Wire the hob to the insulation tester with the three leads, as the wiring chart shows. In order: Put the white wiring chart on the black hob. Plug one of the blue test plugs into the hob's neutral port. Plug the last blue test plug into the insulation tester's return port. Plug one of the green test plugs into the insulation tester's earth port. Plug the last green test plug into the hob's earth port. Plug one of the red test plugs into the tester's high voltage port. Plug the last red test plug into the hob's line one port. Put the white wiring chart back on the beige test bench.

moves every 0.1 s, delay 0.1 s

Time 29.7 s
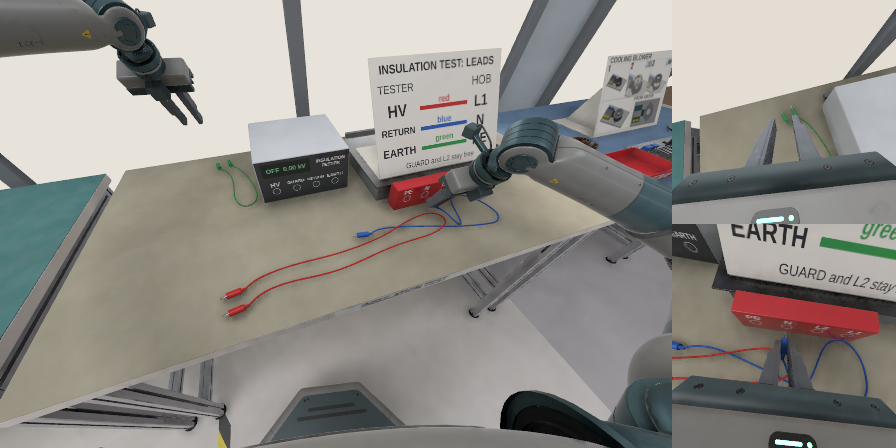C547 R565603366484587547595500531013e646569294 L396565411489584554598500520030e369506296

R498499506
R498499506
R497499506
R497499506
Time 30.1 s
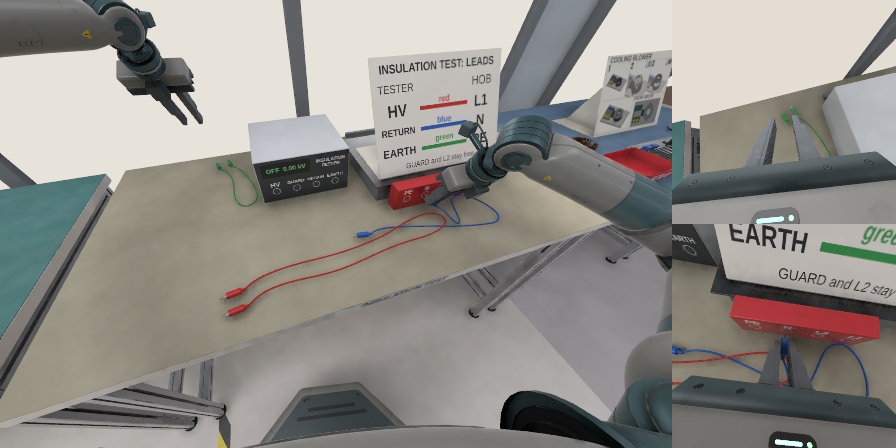C547 R565603368484587547595500531013e645569295 L396565411489584554598500520030e369506296

R496499506
R496499506
R496499506
R496499507
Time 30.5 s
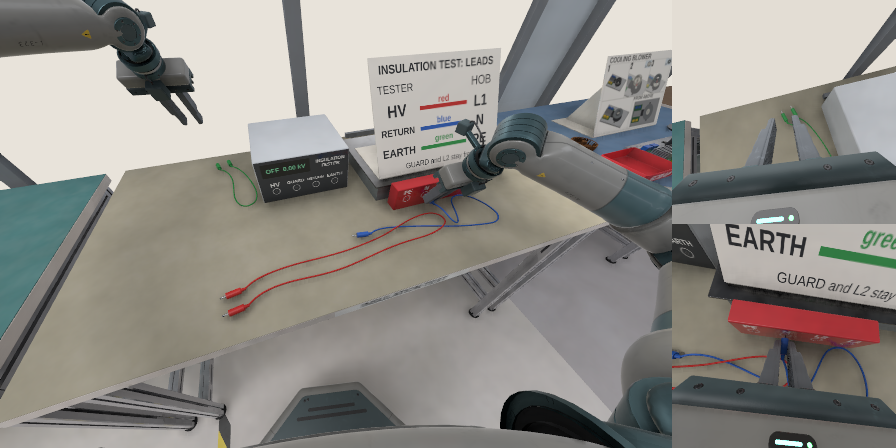C547 R564603370485587547595500531013e644570297 L396565411489584554598500520030e369506296

R496499508
R495499510
R496499507
R497499503
